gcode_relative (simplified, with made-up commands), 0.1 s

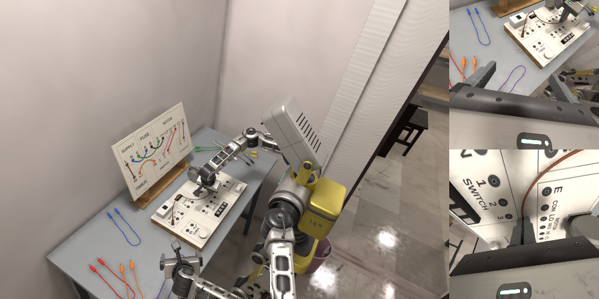R 431 -20 899, 3 -34 -94, 100 9 0, 2. L 309 399 1019, 49 -59 -64, -77 -64 0, 110. Base. Camera 10 828 1960, 32 -71 -63, -86 -49 12

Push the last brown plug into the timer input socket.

T1 G91 G1 X0.6 Y0.6 Z-2.0 A0.0 B0.0 C0.0 S22.3
